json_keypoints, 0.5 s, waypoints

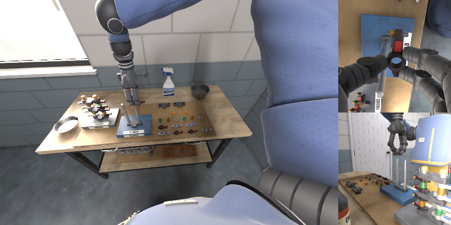R 637 26 268, -1 0 -100, -99 15 1, 16, tips 0 -20 176, 15 19 178, -15 17 178. Base. Head -15 45. Camera 134 -24 656, 68 -18 -71, -26 -97 0
{"arm": {"points": [638.5, 25.9, 388.4, 655.3, 23.1, 268.2, 619.6, 28.4, 268.5], "thumb": [0.0, -20.2, 176.0], "index": [15.2, 19.3, 177.6], "middle": [-15.2, 17.3, 177.5]}, "base": [0.0, 0.0, 0.000], "head": [-0.264, 0.792]}

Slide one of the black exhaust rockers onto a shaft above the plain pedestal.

{"arm": {"points": [644.7, 55.8, 392.1, 655.0, 55.2, 272.1, 633.8, 58.4, 272.1], "thumb": [0.0, -11.1, 172.4], "index": [15.2, 10.4, 174.6], "middle": [-15.2, 9.6, 174.5]}}
